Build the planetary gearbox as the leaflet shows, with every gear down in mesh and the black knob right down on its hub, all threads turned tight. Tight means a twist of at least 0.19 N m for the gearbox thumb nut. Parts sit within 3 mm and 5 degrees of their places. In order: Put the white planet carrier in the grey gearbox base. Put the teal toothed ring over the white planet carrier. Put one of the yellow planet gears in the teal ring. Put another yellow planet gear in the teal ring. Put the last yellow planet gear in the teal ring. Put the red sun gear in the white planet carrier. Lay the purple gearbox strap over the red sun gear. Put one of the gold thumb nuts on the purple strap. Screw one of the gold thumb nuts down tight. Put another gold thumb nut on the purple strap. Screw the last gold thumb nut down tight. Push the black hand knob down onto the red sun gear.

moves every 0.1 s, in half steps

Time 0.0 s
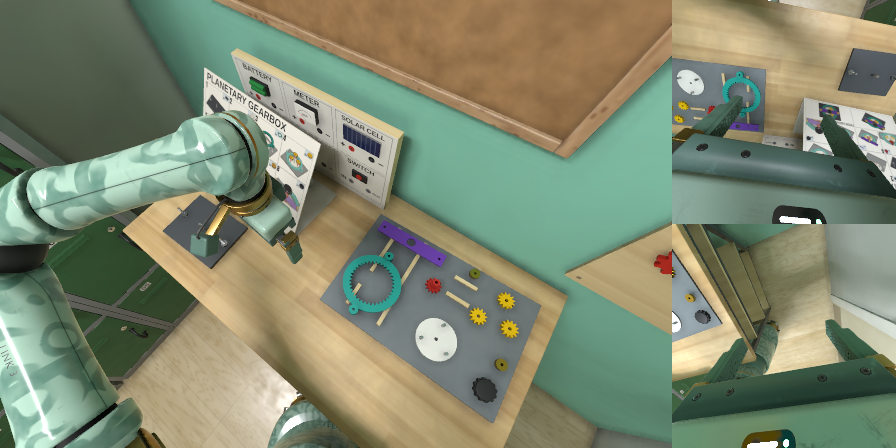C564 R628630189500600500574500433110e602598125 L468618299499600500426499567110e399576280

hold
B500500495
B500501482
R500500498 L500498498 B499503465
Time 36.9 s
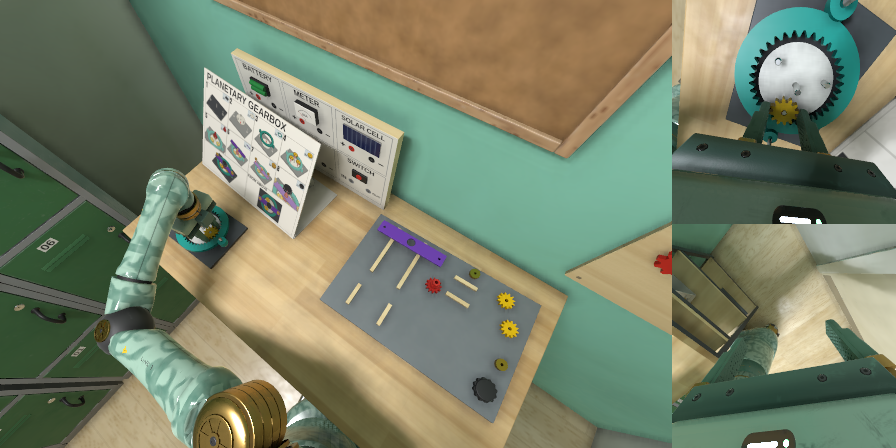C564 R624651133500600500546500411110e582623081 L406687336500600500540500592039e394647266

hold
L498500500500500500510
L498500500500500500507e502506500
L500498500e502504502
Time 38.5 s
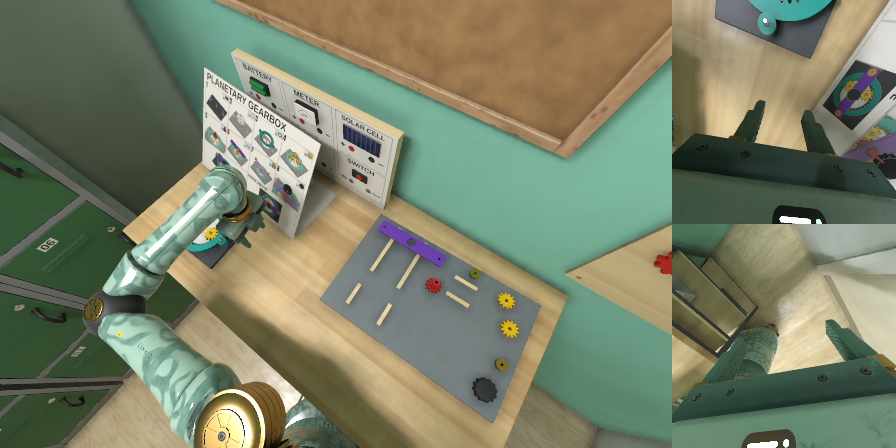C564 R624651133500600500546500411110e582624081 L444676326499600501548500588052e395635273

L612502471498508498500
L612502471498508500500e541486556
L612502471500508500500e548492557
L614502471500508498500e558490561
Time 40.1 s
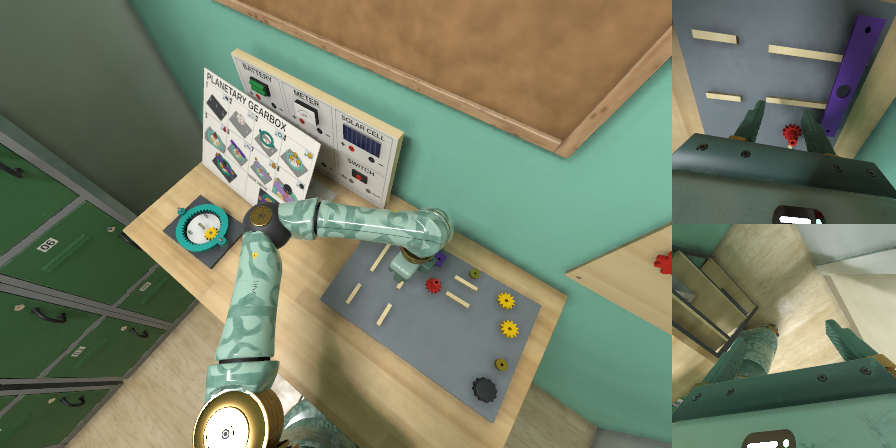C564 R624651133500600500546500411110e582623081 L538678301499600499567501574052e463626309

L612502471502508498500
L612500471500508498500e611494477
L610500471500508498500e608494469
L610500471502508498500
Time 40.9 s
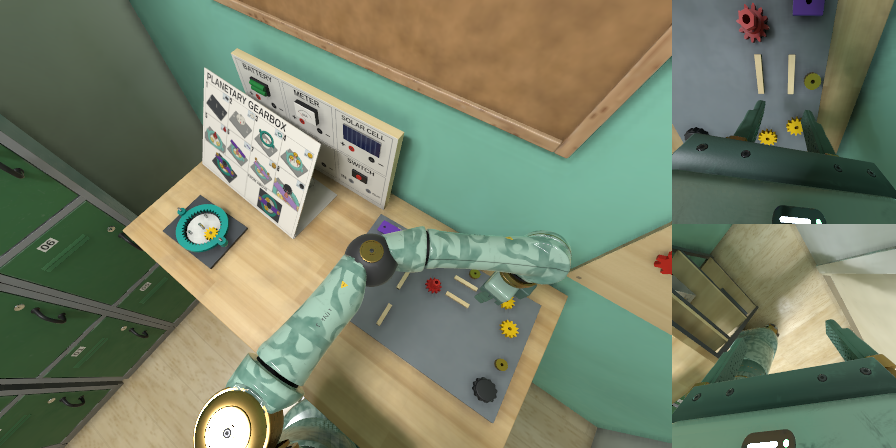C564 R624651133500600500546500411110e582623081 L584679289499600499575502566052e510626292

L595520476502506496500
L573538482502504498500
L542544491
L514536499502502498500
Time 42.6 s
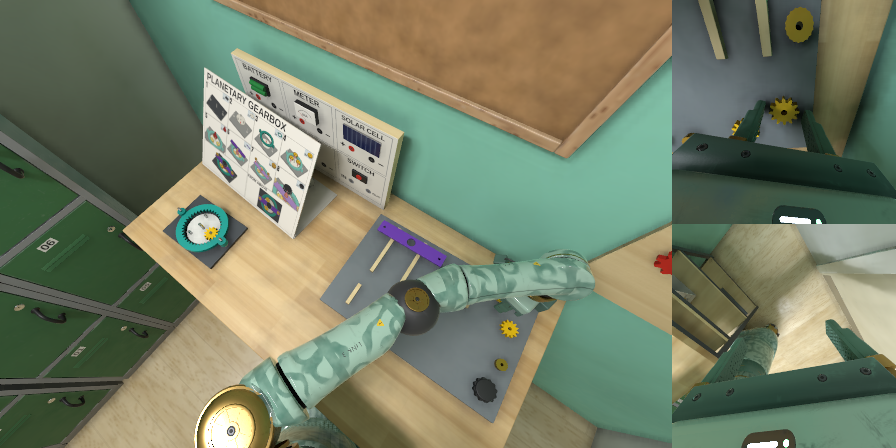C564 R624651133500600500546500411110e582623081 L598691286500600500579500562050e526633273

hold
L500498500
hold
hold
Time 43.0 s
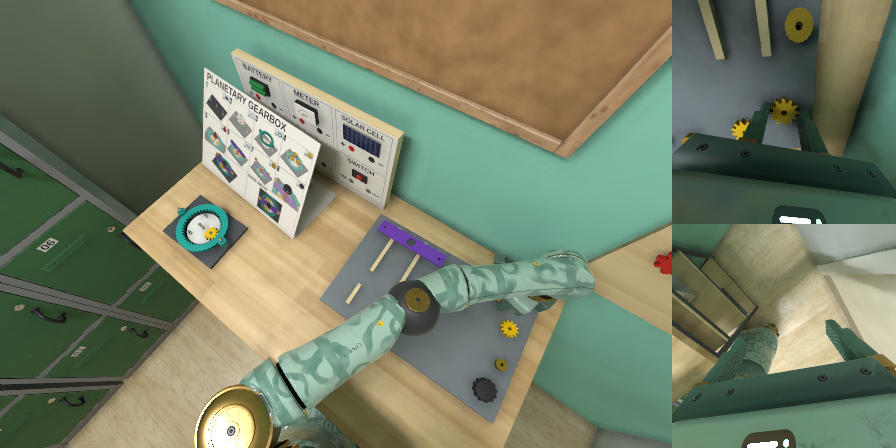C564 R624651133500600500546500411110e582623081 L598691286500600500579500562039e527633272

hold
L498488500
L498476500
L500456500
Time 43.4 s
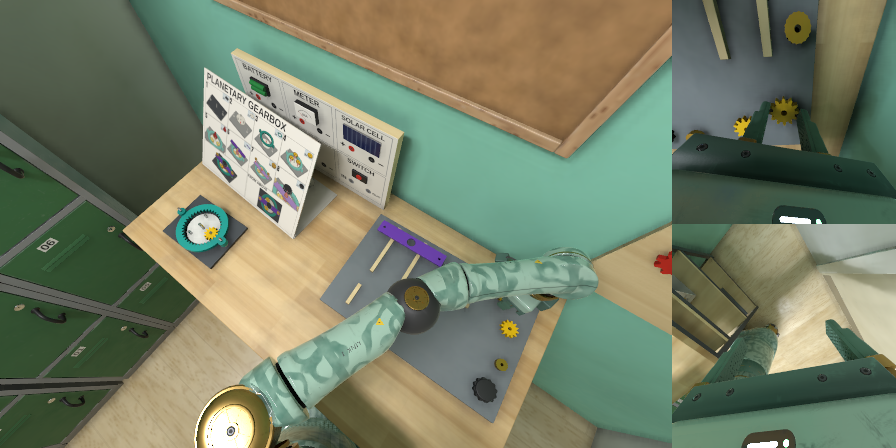C564 R624651133500600500546500411110e582623081 L598688286500600500579500562039e526632273

L496440500
L468434506e459464555
L435440516
L406466528498500500500
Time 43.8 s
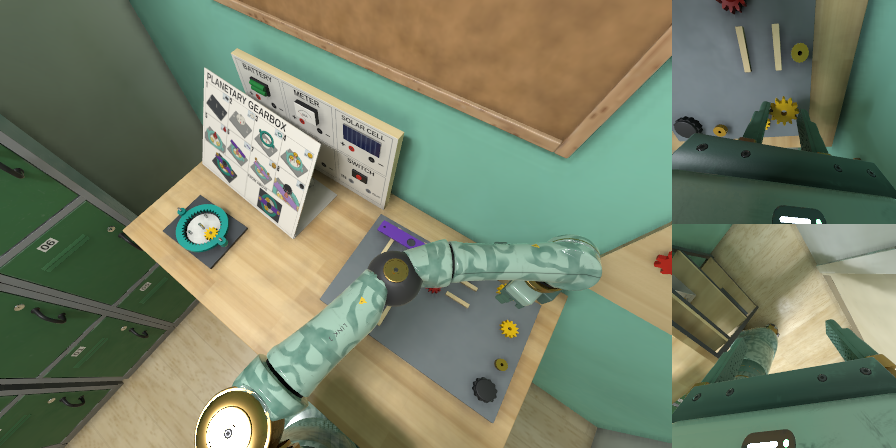C564 R624651133500600500546500411110e582623081 L589676288500600501579499561039e519625283

L392486531
L386498529
L384500529
L384500529
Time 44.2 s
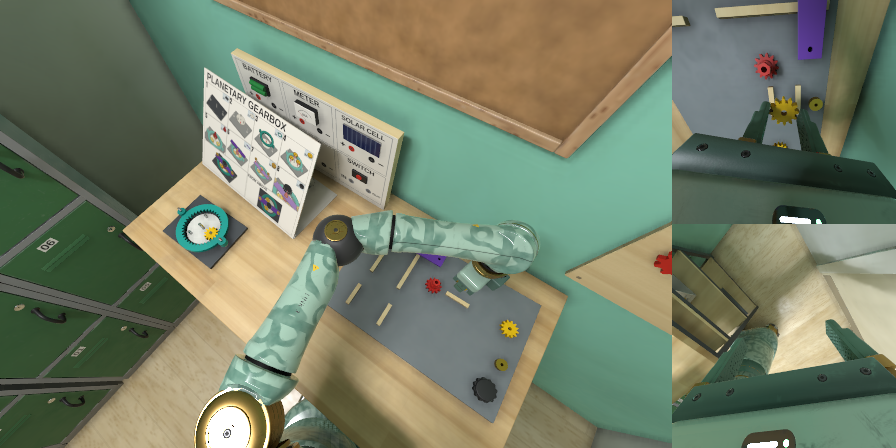C564 R624651133500600500546500411110e582623081 L565675295501600501579499561039e496625301

L384500529
L384500529
L384500531
L384498531
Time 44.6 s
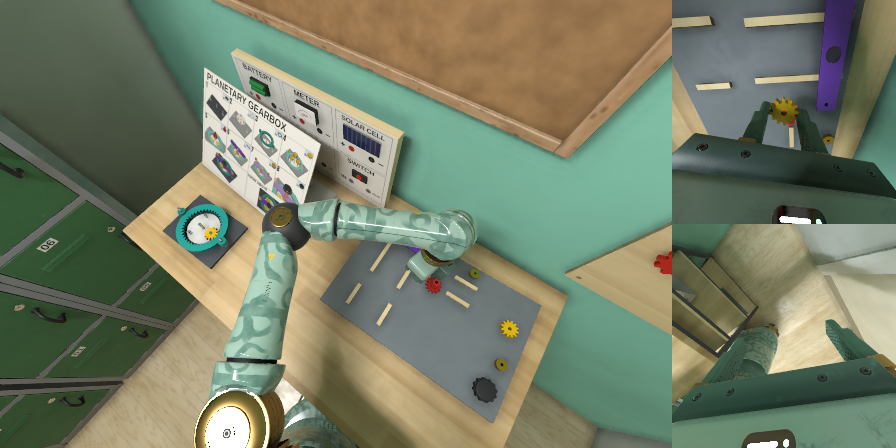C564 R624651133500600500546500411110e582623081 L541675301501600501579499562039e472625308

L384500531
L384500531
L384500531
L384500529
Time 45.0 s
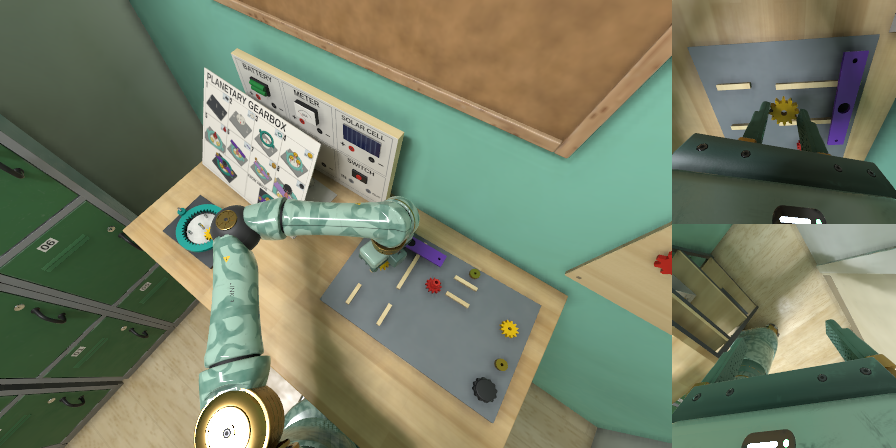C564 R624651133500600500546500411110e582623081 L518675307501600500579499562039e448627308

L384500529
L384500531
L382500531
L382500529
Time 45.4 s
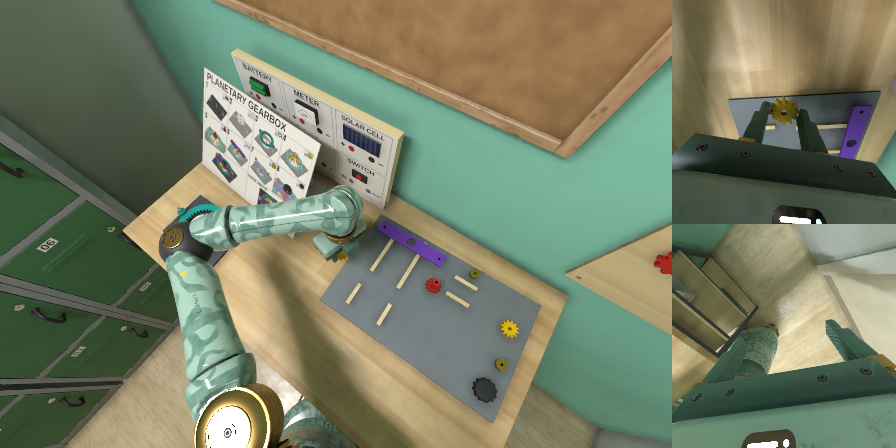C564 R624651133500600500546500411110e582623081 L494675314501600500579499562039e425628300

L382500529e411512445
L384500531e420516443
L384500535e426516440
L384500537e436514442
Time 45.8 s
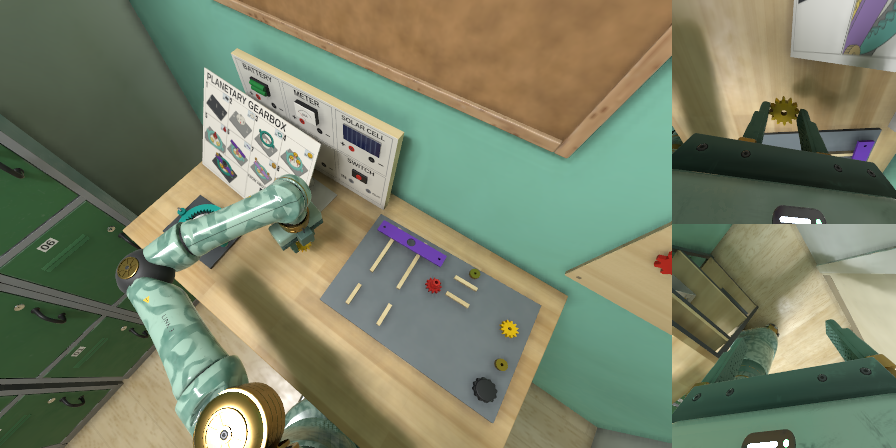C564 R624651133500600500546500411110e582623081 L470675320501600500579499561039e408630288

L386500537e449514447
L386500539e459516452
L388500541e467518458
L388500543e476520465
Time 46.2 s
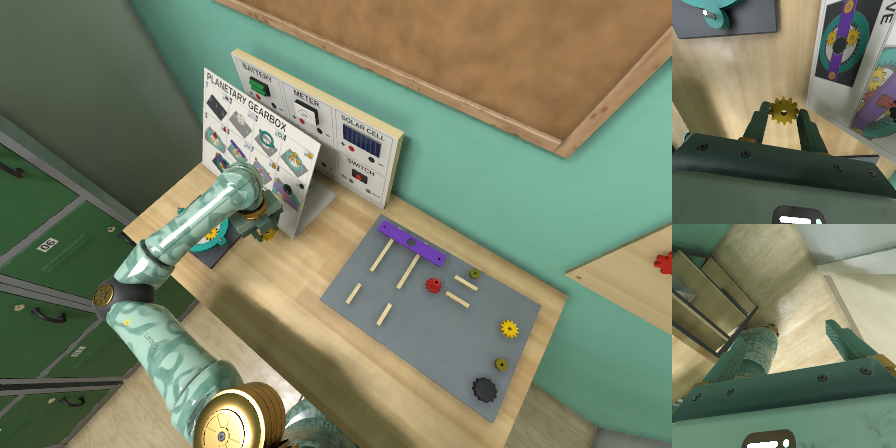C564 R624651133500600500546500411110e582623081 L447675329500600500579500561039e399634278

L389500547e485514477
L391500549e491516485
L391500549e500516498
L393502549e506516508
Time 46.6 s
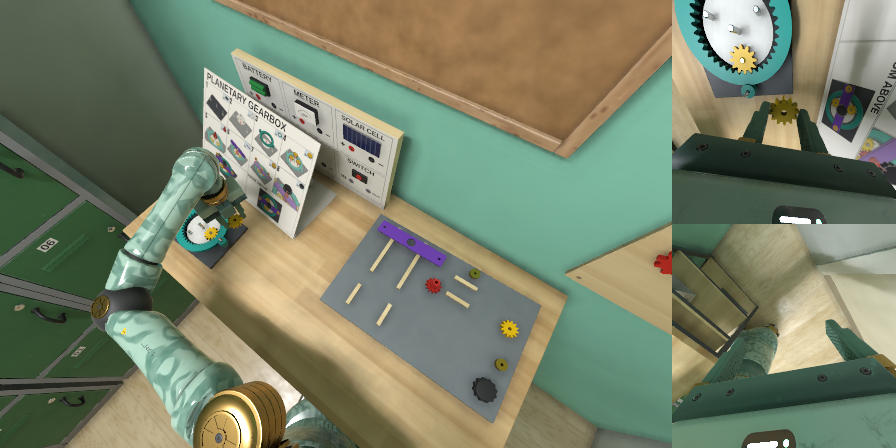C564 R624651133500600500546500411110e582623081 L427675338501600500579500562039e397637274

L395502548500500502500e511510513
L396506544e515512519
L400508538e517514521
L423510527
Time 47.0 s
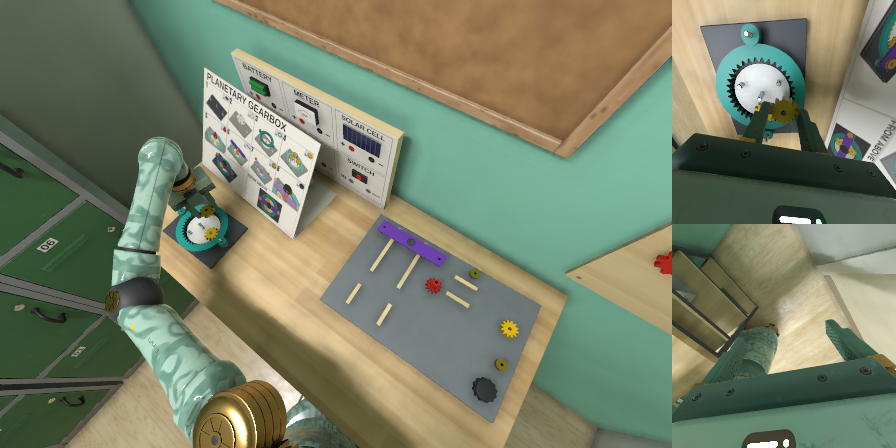C564 R624651133500600500546500411110e582623081 L404677348501600499579500562039e400640278

L453508515
L476502507
L492500502500500500500
hold
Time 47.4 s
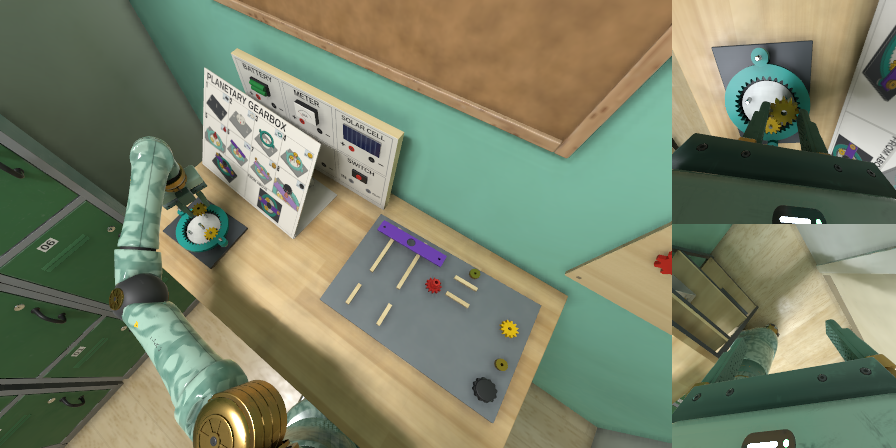C564 R624651133500600500546500411110e582623081 L399678350500600500579500562039e401641280

hold
L498508500
L498518502
L498528502
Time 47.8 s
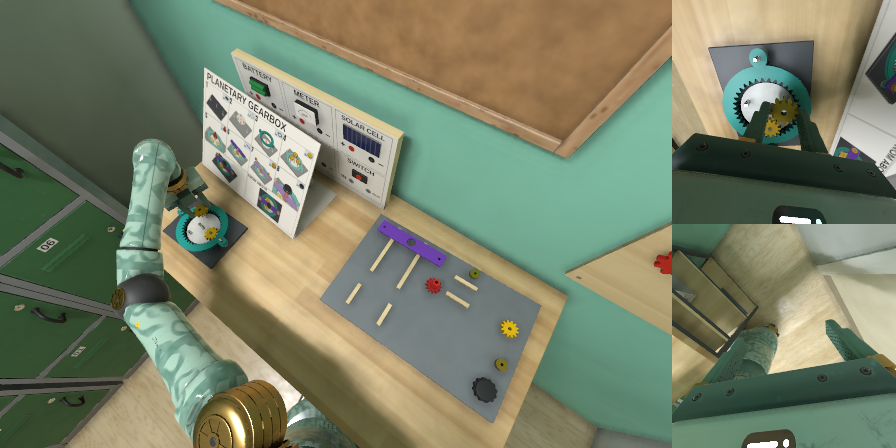C564 R624651133500600500546500411110e582623081 L399680350500600500579500562039e401641280

L500530502
L500528502502502500500
L498520500
L500516500
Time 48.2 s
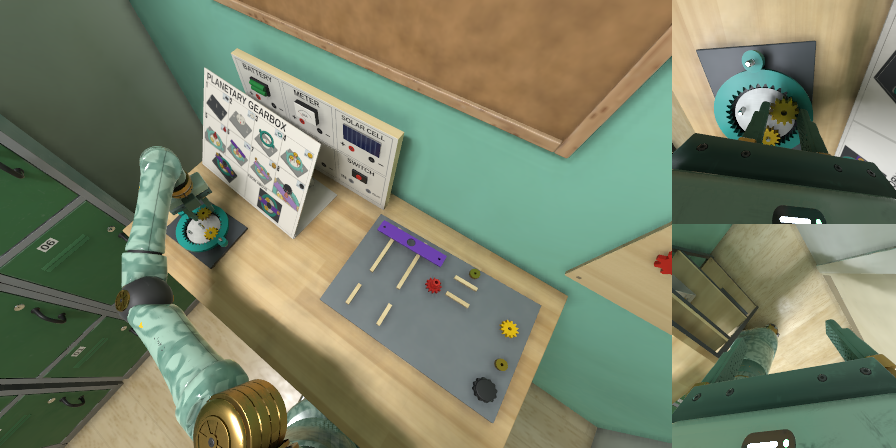C564 R624651133500600500546500411110e582623081 L399686350500600500579500561039e402644279

L500514498
L500508500
hold
hold
hold
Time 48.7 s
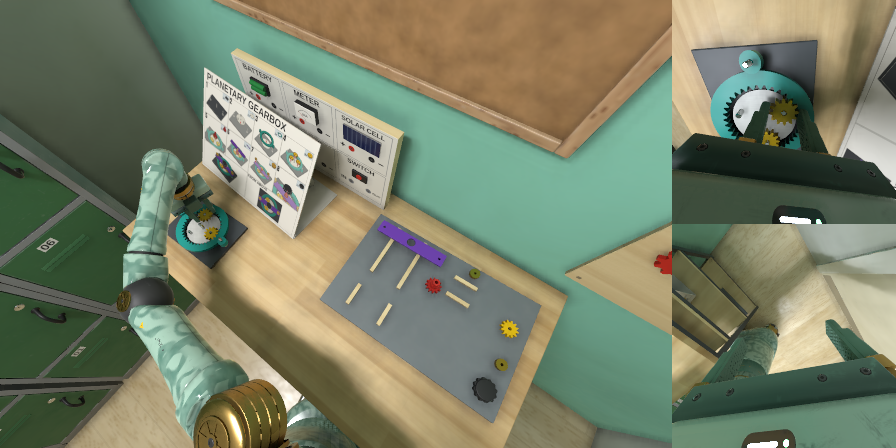C564 R624651133500600500546500411110e582623081 L399687350500600500579500561039e402645279

L498500498500500500510
L498500498500500500507
hold
L500498500
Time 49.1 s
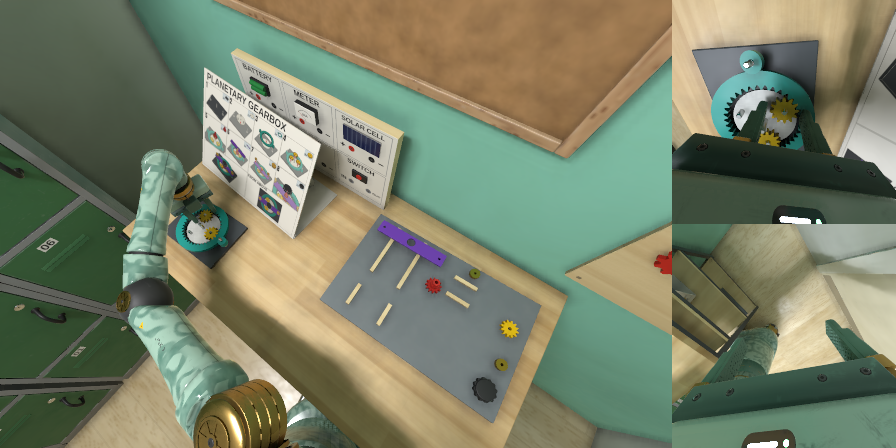C564 R624651133500600500546500411110e582623081 L399687350500600500579500561046e401645279

L500484500e502498506
L500456500e500484506
L518440493500498500506e492472500
Re500502500 L549440477500496500500e483470487
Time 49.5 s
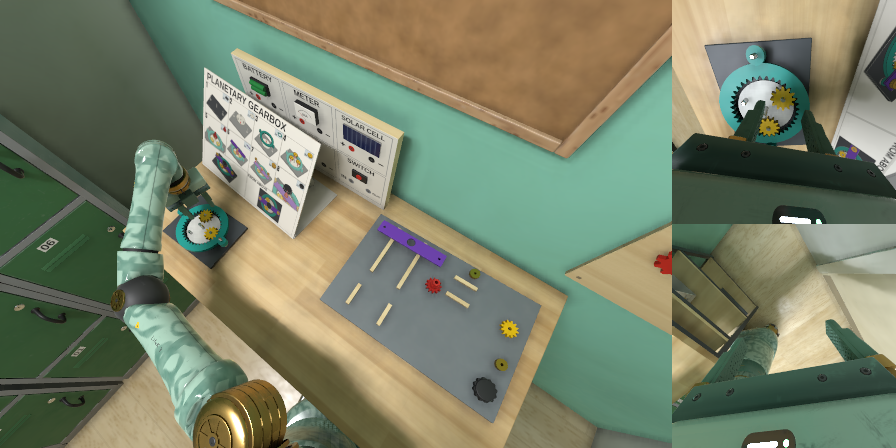C564 R624651133500600500546500411110e582623081 L401678349500600500579500562052e401642279

L576456463500494500500e476476475
L593478454500494500500e476480473
L601494450498494500500e483484479
L605500448498494498500e489482489
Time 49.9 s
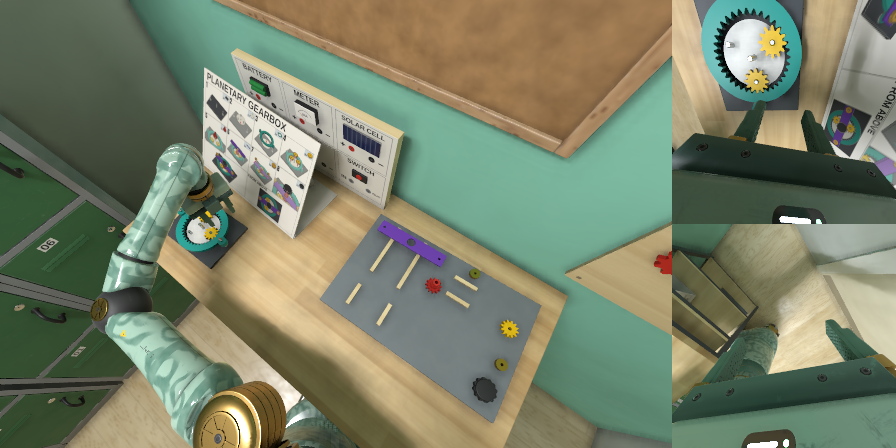C564 R624651133500600500546500411110e582624081 L421674339499600501576500565052e396638274

L607500449498492498500e494480494
L605500448498492498500e500482504
L605500448498494498500e505482510
L607500447498494498500e511480519
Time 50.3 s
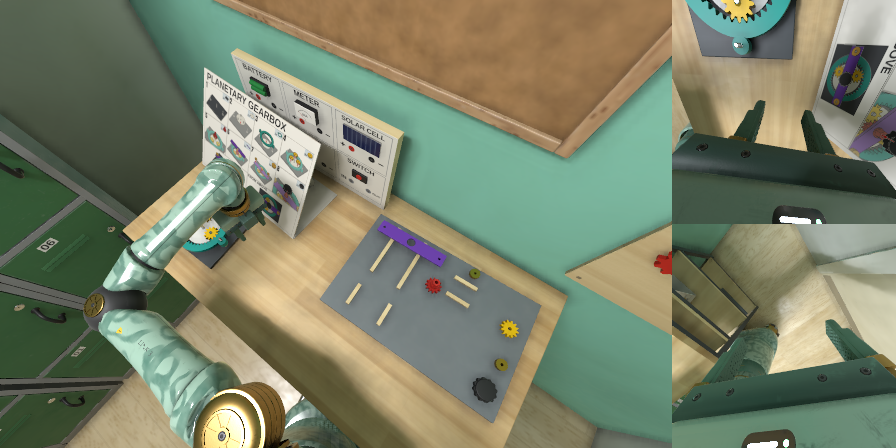C564 R624651133500600500546500411110e582624081 L443674328499600501573500569052e396634274

L607500449498492498500e520480529
L607500447498492498500e526482536
L607502447498494498500e530484540
L607500447500494498500e541484548
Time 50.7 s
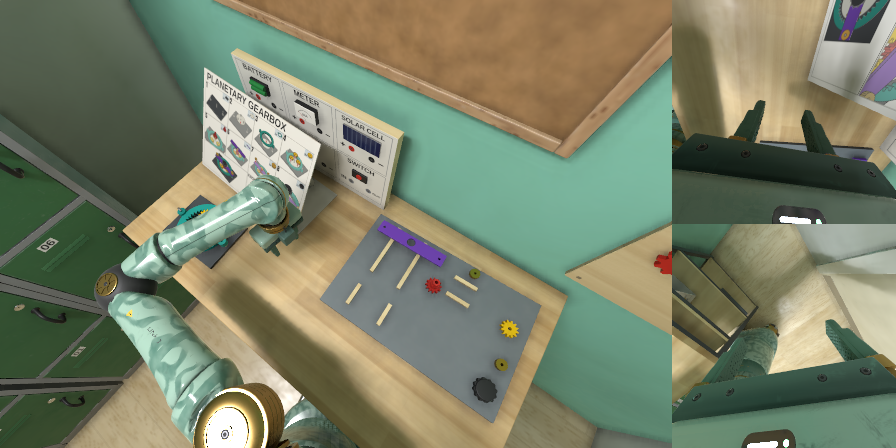C564 R624651133500600500546500411110e582623081 L465674318499600500569500572052e401630281

L609500447500492498500e551486553
L609500449500492498500e564488558
L609502451498494498500e572492560
L609500453498494498500e586494561
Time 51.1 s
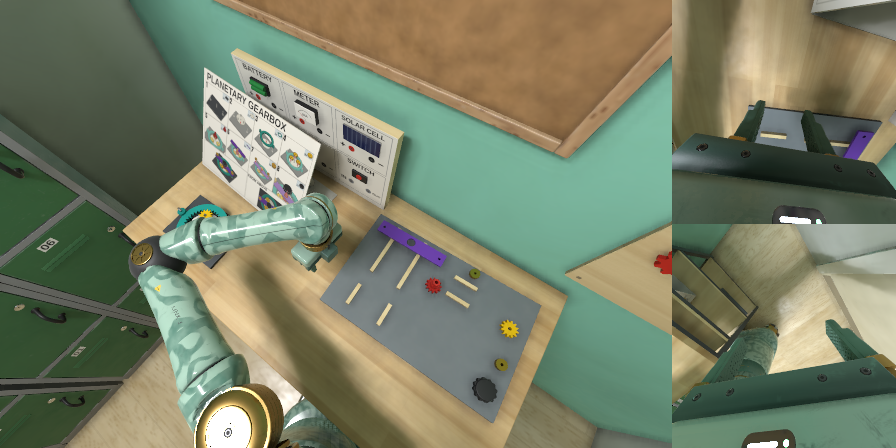C564 R624651133500600500546500411110e582623081 L487675307500600500565500576052e414627293

L609502451498494498500e596498558
L609504453500492498500
L611504455500492498500
L612502457500494500500
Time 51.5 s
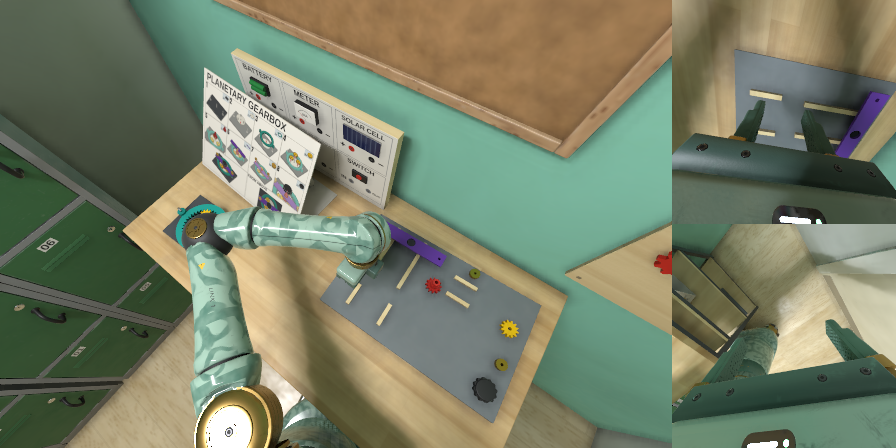C564 R624651133500600500546500411110e582623081 L510675298500600500561500579052e435627305

L612504459500494500500
L612506461500494498500
L612506461500492498500
L610504461500492498500
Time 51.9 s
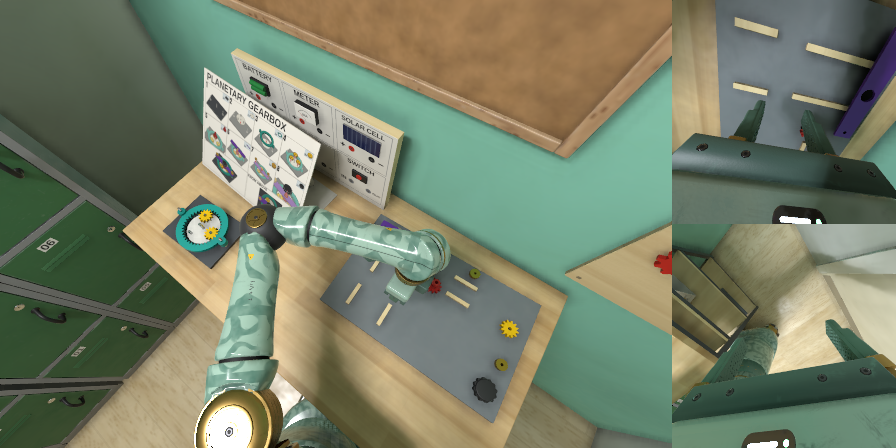C564 R624651133500600500546500411110e582623081 L533676290499600500557501582052e461628309

L610504463500494498500
L610504463500494498500
L610506463500492498500
L612506461502492498500
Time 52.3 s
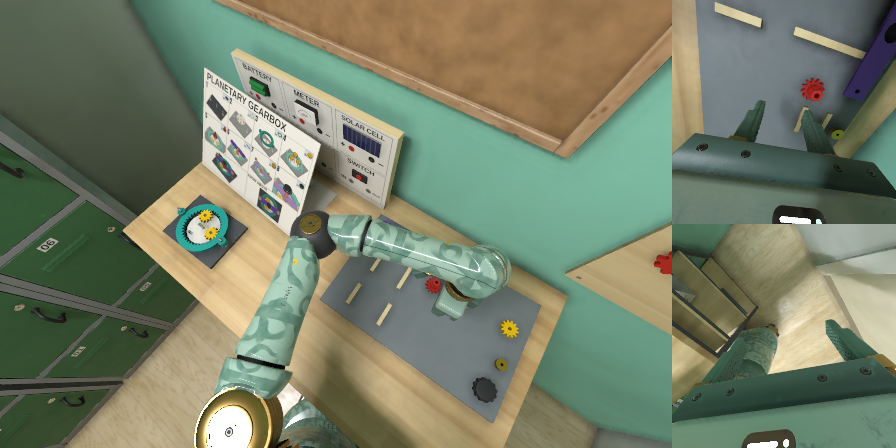C564 R624651133500600500546500411110e582623081 L556678282499600499553501585052e485628305

L612504461502494498500
L612504463502494498500
L610504463500492498500
L610506463500492498500
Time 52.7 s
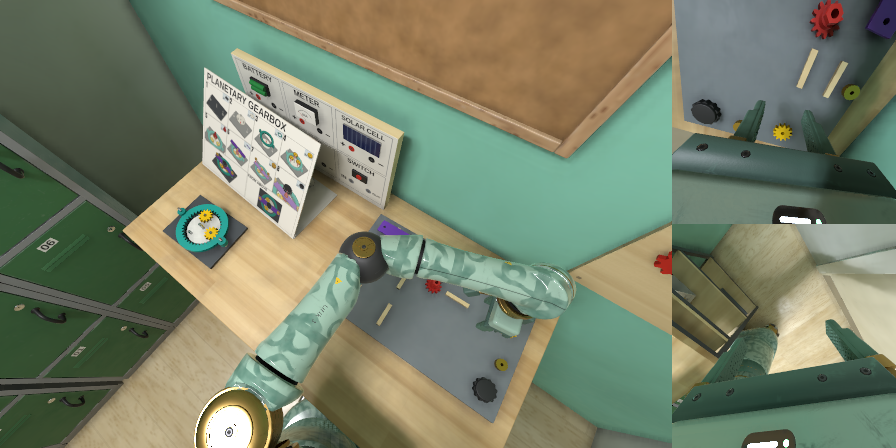C564 R624651133500600500546500411110e582623081 L579679275498600499548501588052e507628294

L602514466502494496500
L586532471502496496500
L559544480502496498500
L528544492
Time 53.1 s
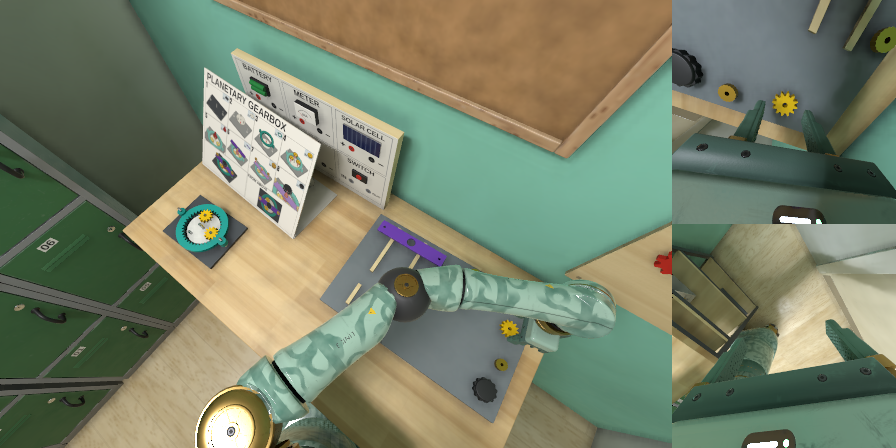C564 R624652133500600500546500411110e582623081 L595686269498600499546501589052e523632278

L506530502
R498498500 L498512504
hold
L500500500
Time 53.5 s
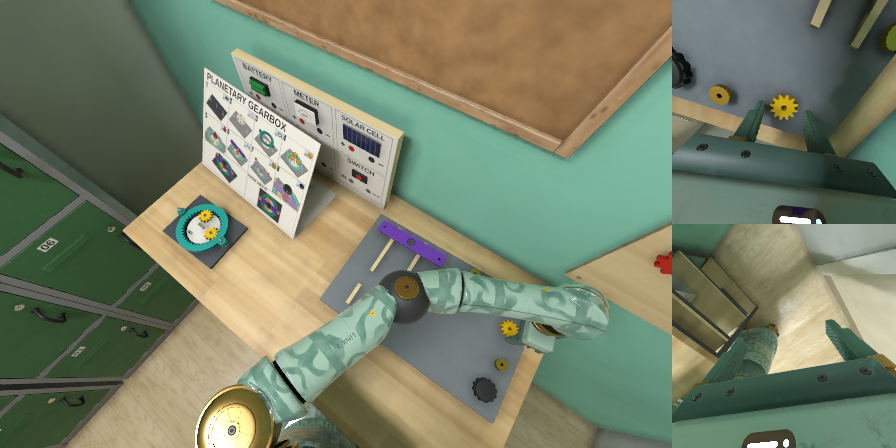C564 R624651133500600500546500411110e582623081 L595688269500600500545500589052e523634277

hold
L500500500500498498500
L498498500500494498500
L498500500500490500500
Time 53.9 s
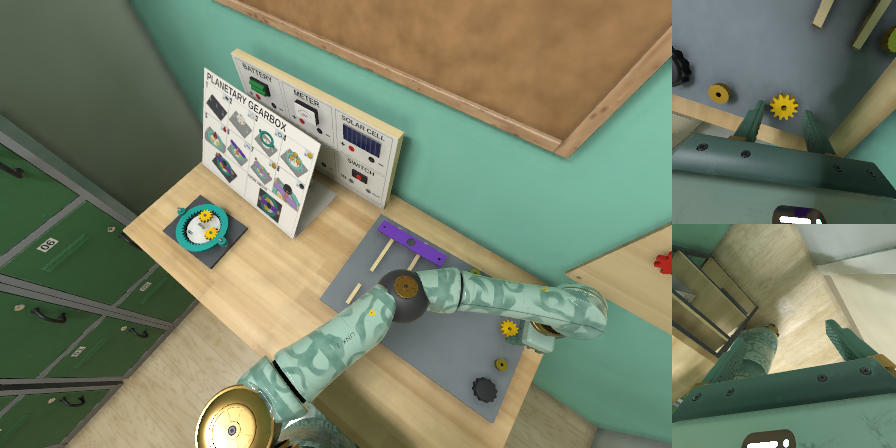C564 R624651133500600500546500411110e582624081 L595688269500600500543500590052e523634278

L498500500500486500500
L498500498500484500500
L498500500500482500500
L498500500500482500500
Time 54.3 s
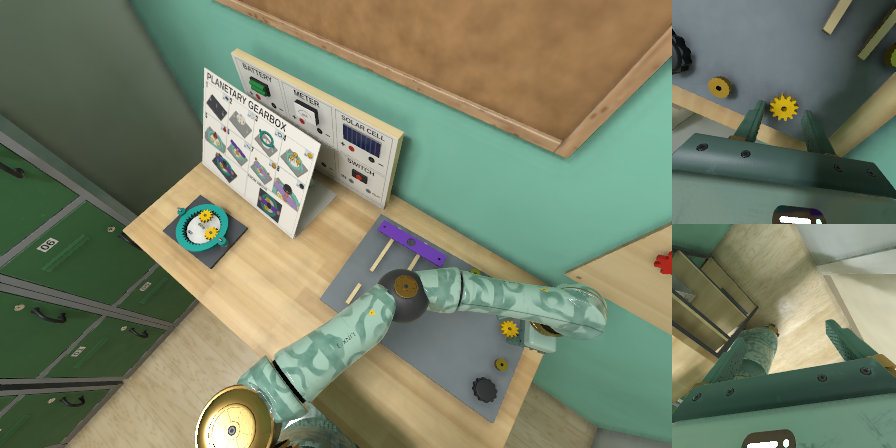C564 R624651133500600500546500411110e582624081 L595689269500600500532500595052e523634278

L498500500500482500500
L498504500500486500500
L498512500
L498514500
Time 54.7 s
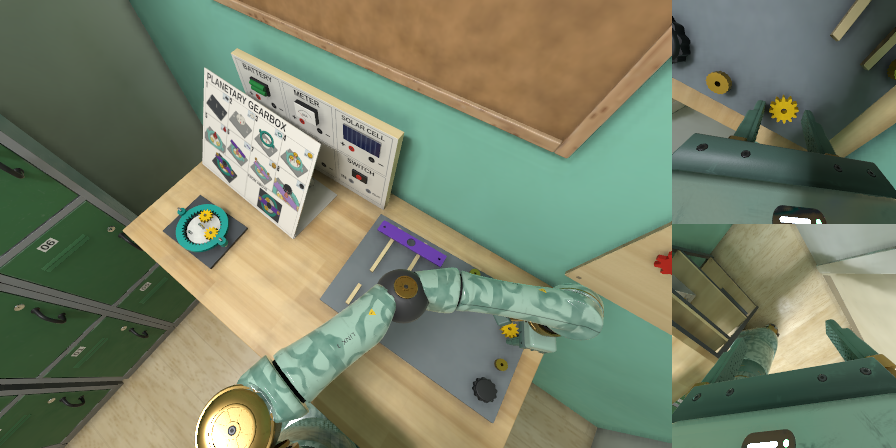C564 R624651133500600500546500411110e582624081 L595690269500600500524500597052e523634278

hold
L500500498
L500498498500500500473
hold
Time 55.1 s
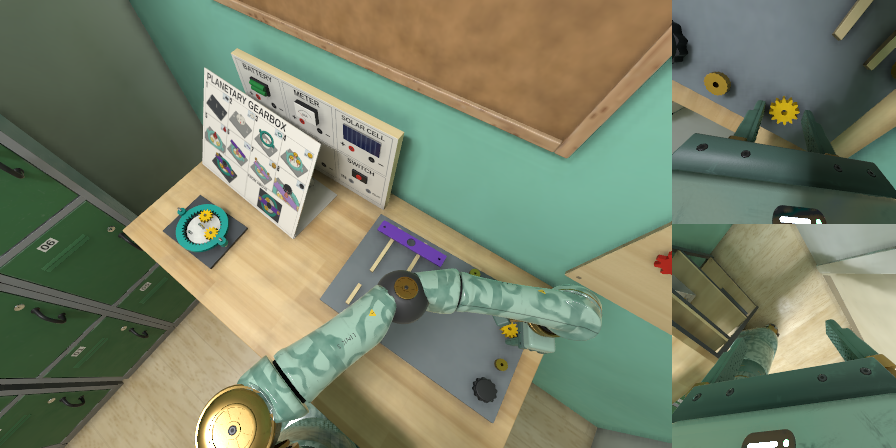C564 R624651133500600500546500411110e582624081 L595691269500600500524500597052e523635278

hold
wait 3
L498490500
L498476500
L500456500
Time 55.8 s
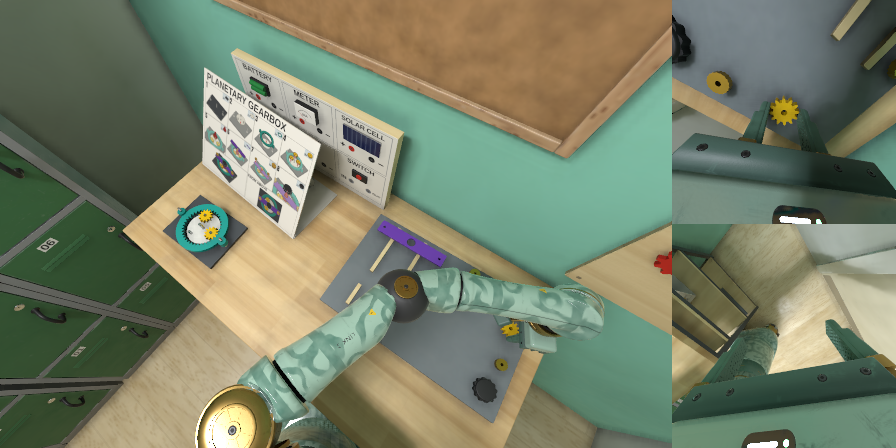C564 R624652133500600500546500411110e582624081 L595689269500600500524500597039e523634278

L494440500
L469434510e474458534
L439442520500502500500
L412464529
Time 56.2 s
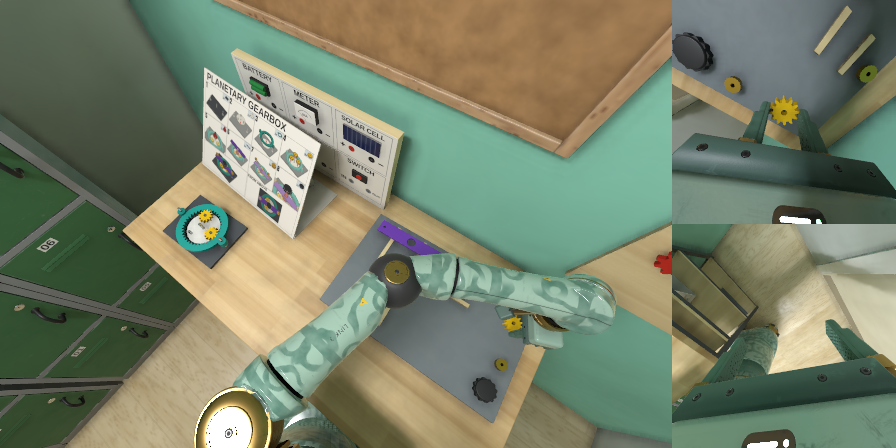C564 R624652133500600500546500411110e582623081 L589677271501600501524499597039e517626285

L396486534498502502500
L390498537498502502500
L390500537498504502500
L388500537
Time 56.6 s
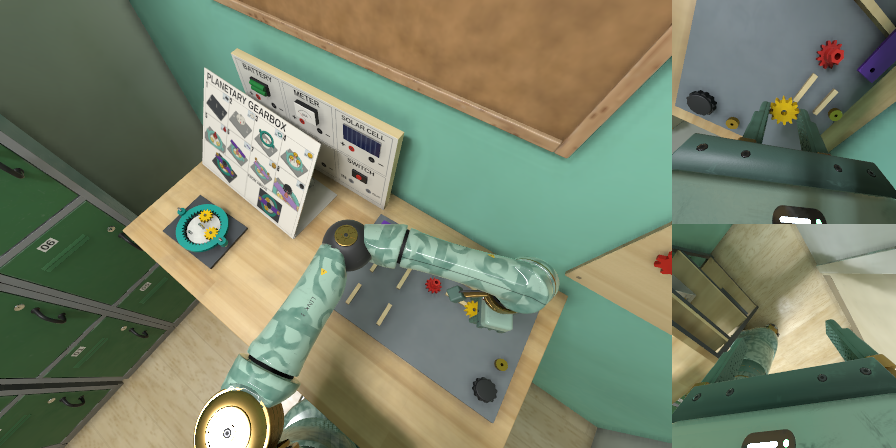C564 R624652133500600500546500411110e582624081 L567675279501600500526500596039e497625300

L388500537
L390500537500502502500
L390500537
L388498537500504504500
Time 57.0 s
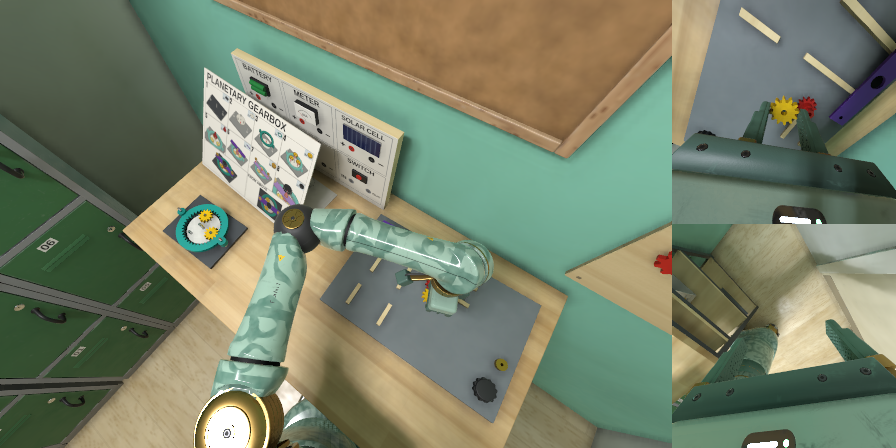C564 R624651133500600500546500411110e582624081 L544675286501600500528499596039e474626308

L386498537
L388500537498502502500
L390502535498502502500
L388500535
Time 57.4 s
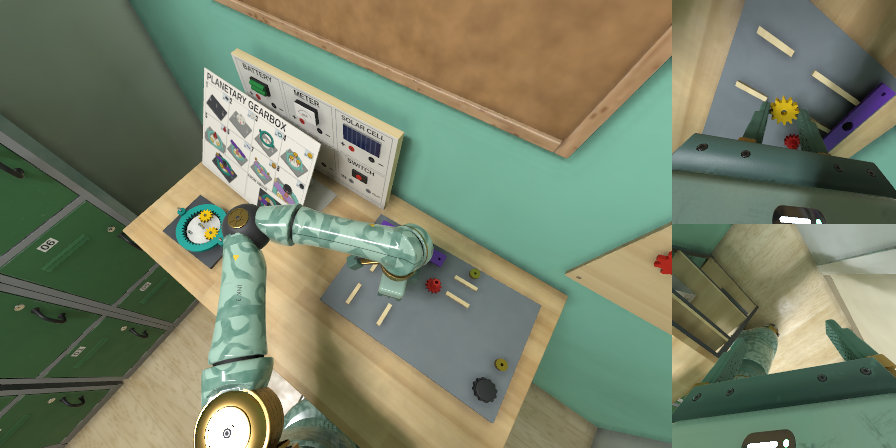C564 R624651133500600500546500411110e582624081 L521675294501600500530500595039e450627308

L388500537500502502500
L388500537500504502500
L386500537
L388500537500502502500
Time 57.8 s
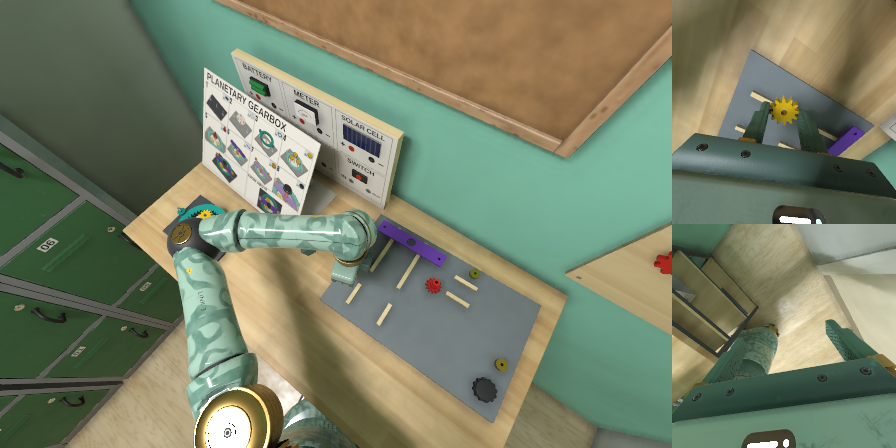C564 R624651133500600500546500411110e582624081 L498675301500600500532500595039e426627301

L388500537500502500500e402510440
L386500537e408514433
L386500535500502502500e420516433
L386500535500504502500
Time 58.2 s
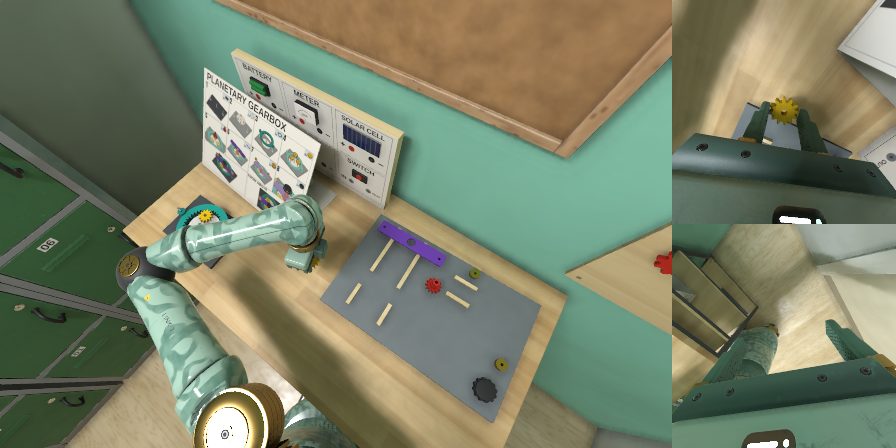C564 R624651133500600500546500411110e582623081 L478675308501600500533500595039e407630287

L388500535
L388500537500502502500
L386500537500502502500e458520440
L386500535500502502500e465526444
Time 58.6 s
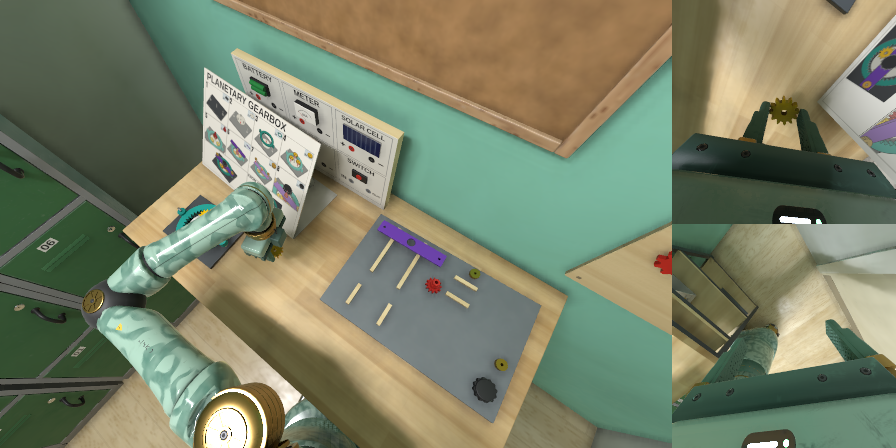C564 R624651133500600500546500411110e582624081 L453675317501600500535500594039e396633274

L388500535500502502500e475524455
L388500535500502502500
L388500535500502500500
L388500535502504500500e493524478
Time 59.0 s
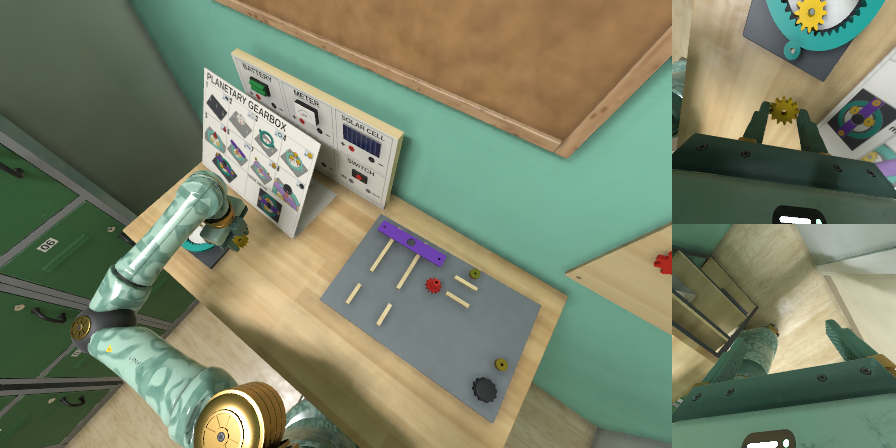C564 R624651133500600500546500411110e582624081 L430675324501600499536500593039e391637265

L388500535e497522488
L388502535500502502500e502518498
L388502535
L394506535e507506510
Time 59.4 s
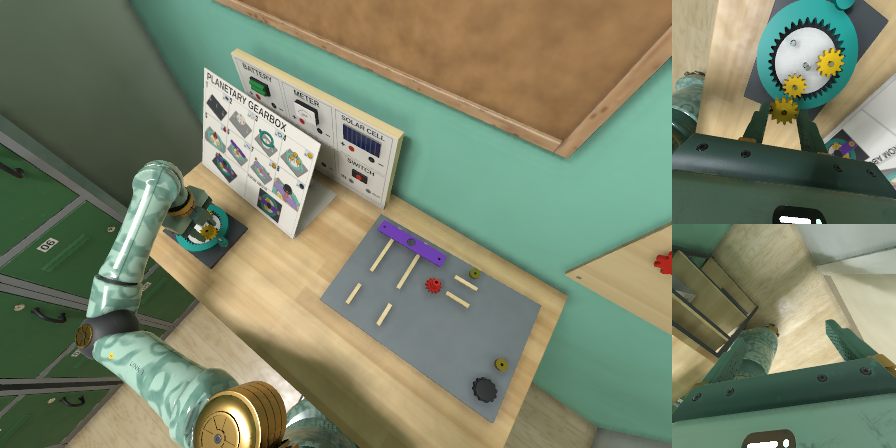C564 R624651133500600500546500411110e582624081 L407676332501600499538500592039e391641264

L404510532e509504515
L427510522502502504500
L453508515
L476502507
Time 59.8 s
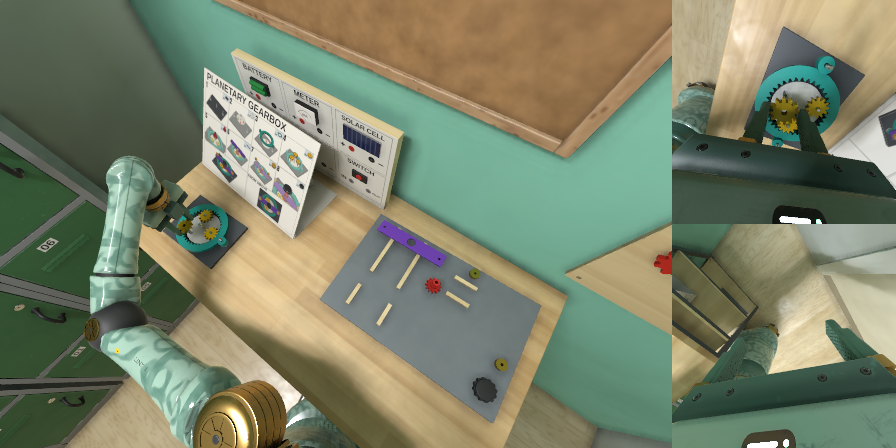C564 R624651133500600500546500411110e582624081 L391678337500600500539500592039e393642267

L490500503
L498500500500500500500
hold
hold
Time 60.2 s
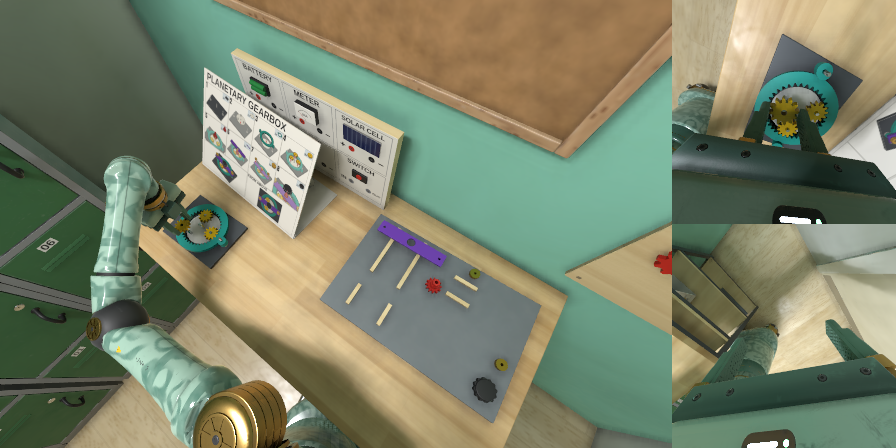C564 R624651133500600500546500411110e582624081 L390678337500600500539500592039e393643268

L498508500500498500500
L498518500
L498528500
L500530498500498500500
